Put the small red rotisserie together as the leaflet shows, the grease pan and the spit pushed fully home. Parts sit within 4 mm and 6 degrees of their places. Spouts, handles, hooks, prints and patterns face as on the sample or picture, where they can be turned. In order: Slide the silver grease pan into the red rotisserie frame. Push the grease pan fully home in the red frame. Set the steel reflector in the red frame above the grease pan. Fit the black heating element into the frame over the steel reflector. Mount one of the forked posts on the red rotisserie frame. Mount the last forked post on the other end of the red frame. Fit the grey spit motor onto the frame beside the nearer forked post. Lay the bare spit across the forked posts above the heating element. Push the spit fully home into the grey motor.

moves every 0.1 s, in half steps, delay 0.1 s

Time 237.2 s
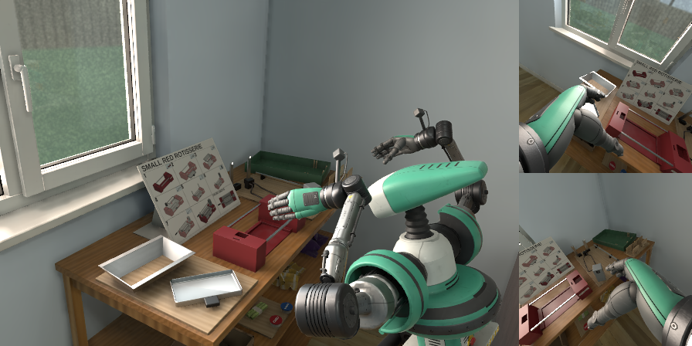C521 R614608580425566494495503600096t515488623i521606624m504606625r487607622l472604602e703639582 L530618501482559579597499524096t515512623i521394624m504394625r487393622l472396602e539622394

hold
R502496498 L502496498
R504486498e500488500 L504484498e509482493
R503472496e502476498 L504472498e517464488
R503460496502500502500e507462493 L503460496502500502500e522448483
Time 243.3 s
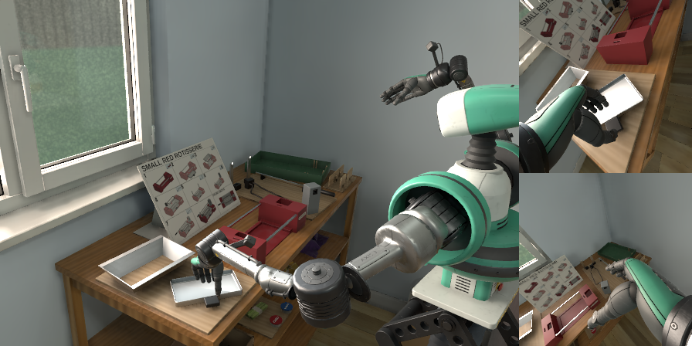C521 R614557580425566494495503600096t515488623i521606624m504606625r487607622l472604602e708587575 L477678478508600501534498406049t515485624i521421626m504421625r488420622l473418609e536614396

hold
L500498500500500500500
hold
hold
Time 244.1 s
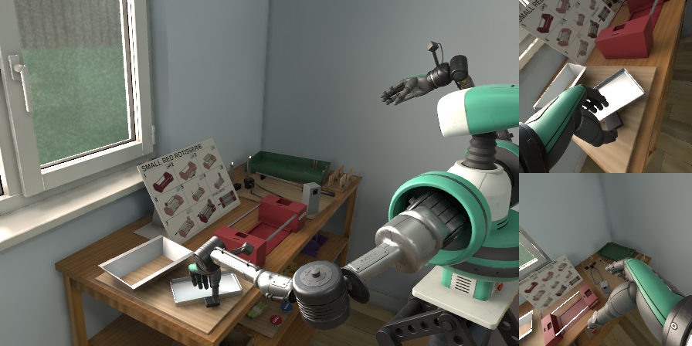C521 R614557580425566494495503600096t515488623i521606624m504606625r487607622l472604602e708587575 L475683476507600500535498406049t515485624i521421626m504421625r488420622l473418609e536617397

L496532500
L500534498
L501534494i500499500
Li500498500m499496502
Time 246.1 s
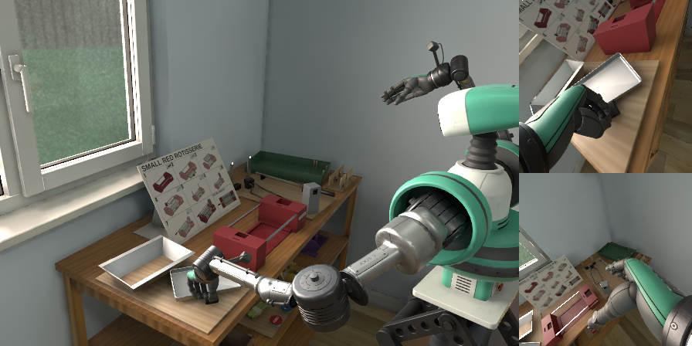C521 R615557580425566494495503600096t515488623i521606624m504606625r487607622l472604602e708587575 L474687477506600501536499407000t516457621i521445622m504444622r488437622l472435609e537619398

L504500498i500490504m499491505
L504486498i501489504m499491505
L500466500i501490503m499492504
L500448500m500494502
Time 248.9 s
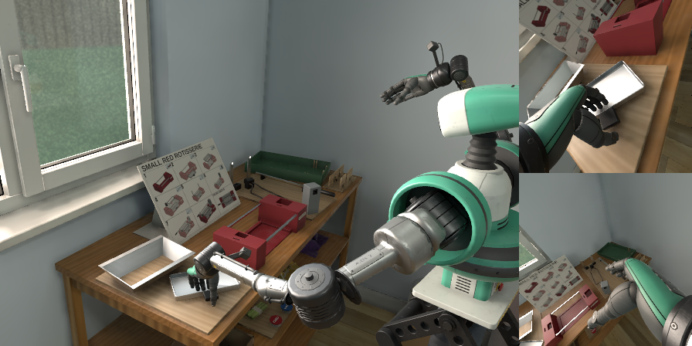C521 R614557580425566494495503600096t515488623i521606624m504606625r487607622l472604602e708587575 L473689483506600501538499408058t515490625i521416625m504417625r487416622l472414609e535622403

Lm500498501
Lt500496500i500503500m500502501r500503500l500502500
L502504498t500494500i500505500m500505500r500505500l500505500
L502502498i500505500r500505500
L500502498500500498500t500496500i500505500m500505500r500505500l500504500
L500500500i499501500m500500501l500503500
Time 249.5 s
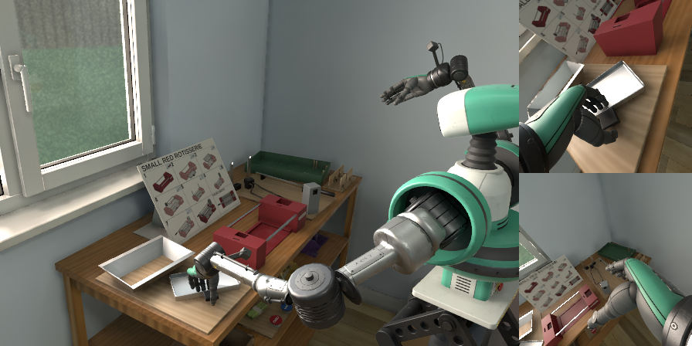C521 R614557580425566494495503600096t515488623i521606624m504606625r487607622l472604602e708587575 L473689483506600501538499408049t515485625i521421625m504421625r488421622l472419609e535622403

Lt500490499i499505500m500502500
Lt501483497i500509499m500504499
Lt501483497i500510499m500506499r500506500l500506500
Lt502478494i500512498m500508499
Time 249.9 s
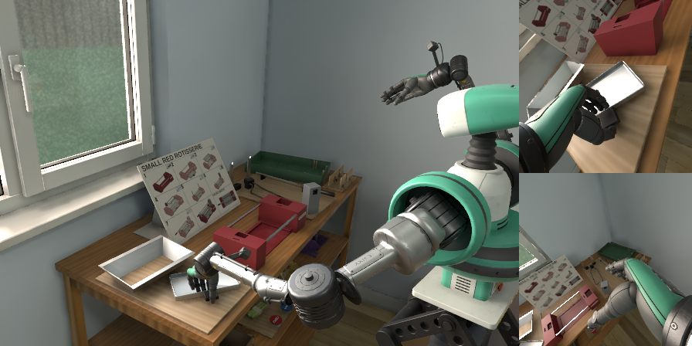C521 R614557580425566494495503600096t515488623i521606624m504606625r487607622l472604602e708587575 L473689483507600501538499408035t515475624i521427625m504424624r488423622l472421609e535622403

L500498500t502478493i499515497
L500486500t502475492i499517496m500508499r500505499l500503500
L500470500t502475492i500518496m500509499l500504500
L500454498m500509498l500504500
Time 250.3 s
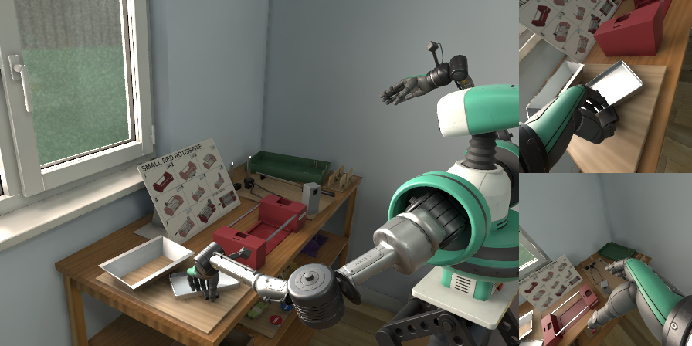C521 R614557580425566494495503600096t515488623i521606624m504606625r487607622l472604602e708587575 L473687483507600501538499408032t516474624i520427625m504427625r487427622l472428609e535621402

L500442498t501475491
L500432500
L500432500
L500454500
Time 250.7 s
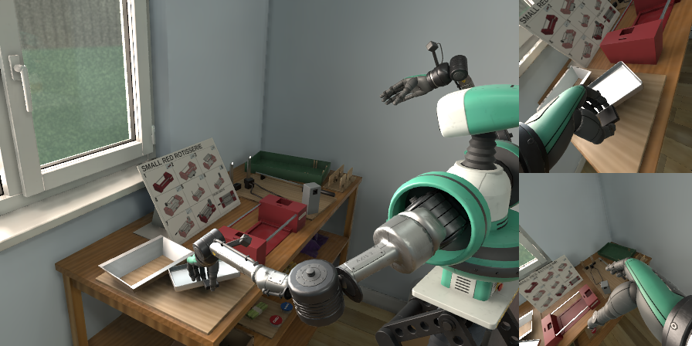C521 R614557580425566494495503600096t515488623i521606624m504606625r487607622l472604602e708587575 L473677483507600501538498408031t516474623i521427626m504427626r487427622l472431609e535617400

L500478500
hold
hold
L500500500
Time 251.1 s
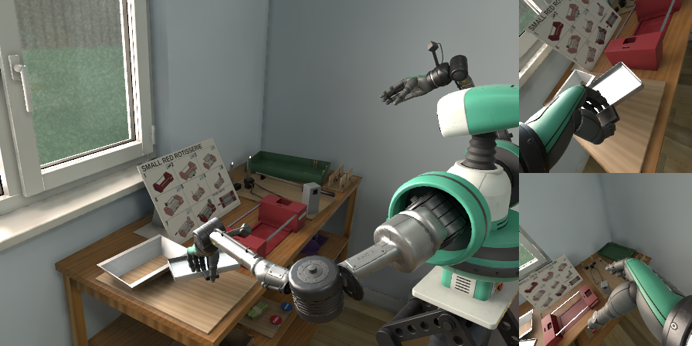C521 R614557580425566494495503600096t515488623i521606624m504606625r487607622l472604602e708587575 L473671483507600501538498408031t516474623i521427626m504427626r487428622l472431609e534615400

L506498497
L538494479
L576488462
L600486461t500475492m501509497r501504499
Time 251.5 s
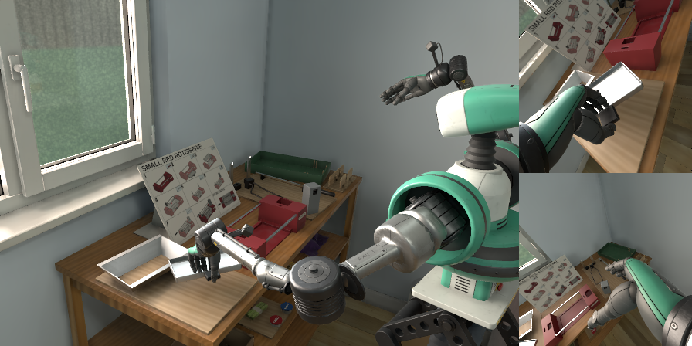C521 R614557580425566494495503600096t515488623i521606624m504606625r487607622l472604602e708587575 L478671480507600501538498408031t516474623i521427626m504427626r487428622l472431609e537609392

L608488475
L608494495500494498500
L606498513500488498500
L604500527500480498500
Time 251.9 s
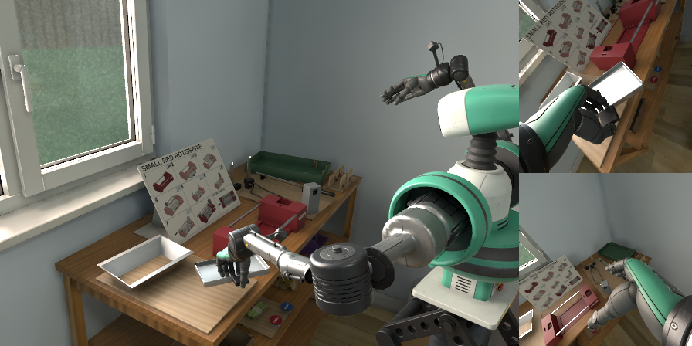C521 R614557580425566494495503600096t515488623i521606624m504606625r487607622l472604602e708587575 L500669477506600501541498409032t516474623i522428626m504427625r488428622l472431609e542593383

L601502538500474500500
L596502544502470500500
L593502551502470500500
L590504555502472502500
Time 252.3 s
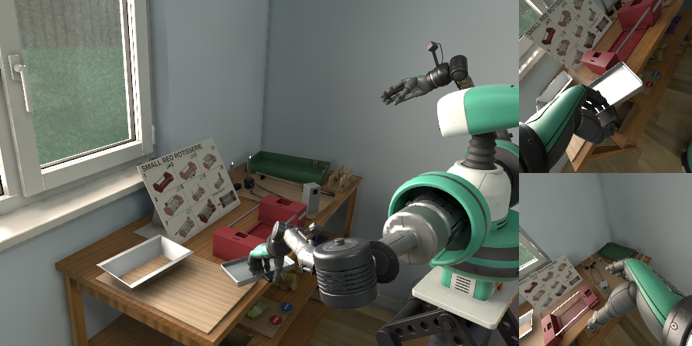C521 R614557580425566494495503600096t515488623i521606624m504606625r487607622l472604602e708587575 L519670484506600502554498416032t516474624i522428626m504427625r488428622l472431609e541595383

L588504558504474501500e488602546
L586504560504476501500e492612563
L584504562502478504500e498620579
L584506562500480504500e510622594
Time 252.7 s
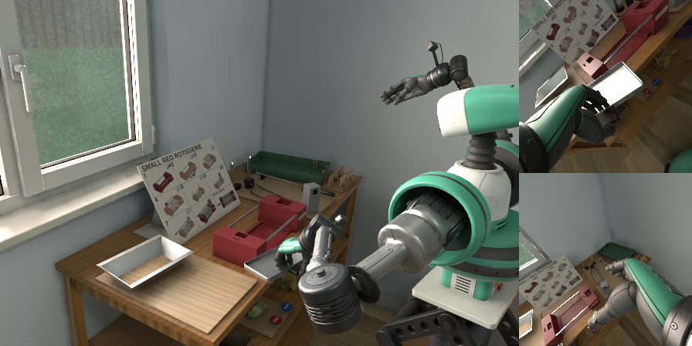C521 R614557580425566494495503600096t515488623i521606624m504606625r487607622l472604602e708587575 L540672498505600504571500430032t516474624i522428626m504427625r488428622l472431609e539622397

L583506564500482502500e519612604
L581508569502484502500e528598611
L579510571502486504500e536582614
L576510575502488504500e543566616
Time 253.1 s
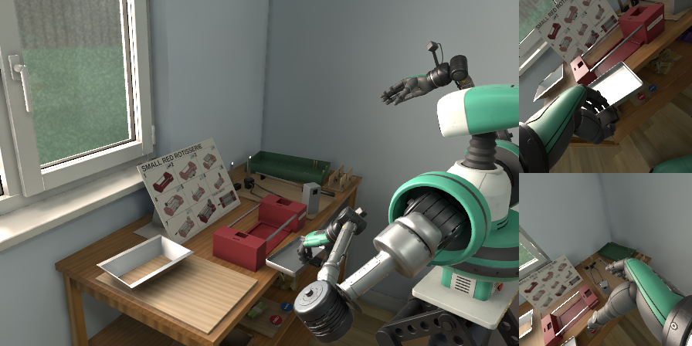C521 R614557580425566494495503600096t515488623i521606624m504606625r487607622l472604602e707587575 L555674510503600505579501438032t516474624i522428626m504427625r488428622l472431609e542639414

L570512578502490504500e544548611
L557516586502492504500e544534607
L538518592500494504500e541520600
L501520593500494504500t499475492i499518495m500509496r500503499e528504581
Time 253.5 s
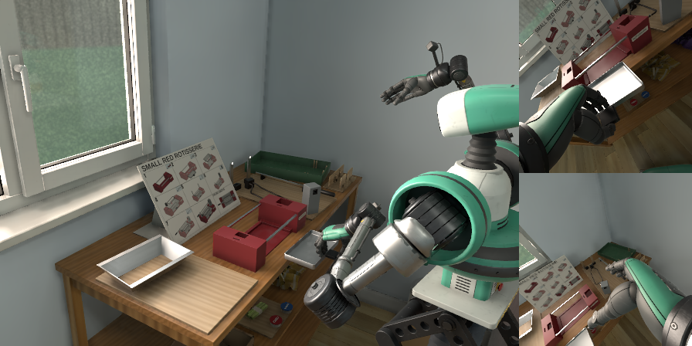C521 R614557580425566495495503600096t515488623i521606624m504606625r487607622l472604602e708587575 L571678529499600506584504446032t516474624i522428626m504427625r488428622l472431609e554651443

L467522589503496506500e512492561
L437520576
L423518562
L425512548
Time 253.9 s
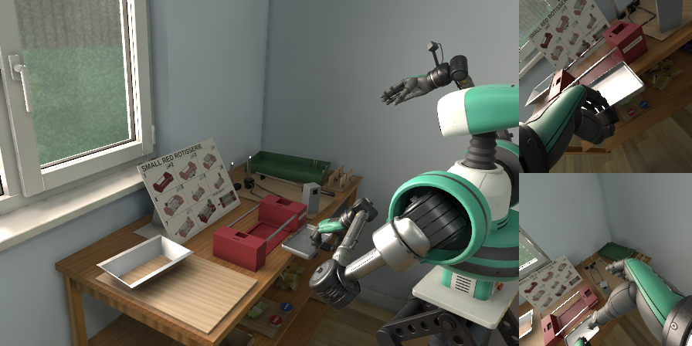C521 R614557580425566494495503600096t515488623i521606624m504606625r487607622l472604602e708587575 L565683545496600506585506448032t515475624i521428626m504428625r488427621l472431609e555650452

L438510534
L462504519
L485500506502500502500
hold
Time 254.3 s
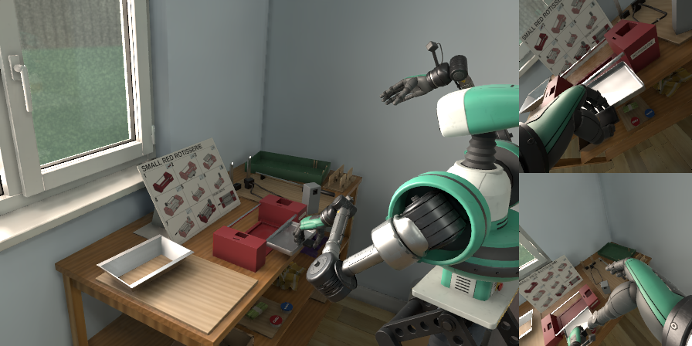C521 R614557580425566494495503600096t515488623i521606624m504606625r487607622l472604602e708587575 L552685553497600506585506448032t515475624i521428626m504428625r488427621l472431609e554648455

hold
Lt502474492i499517495r500503500
hold
L494502499
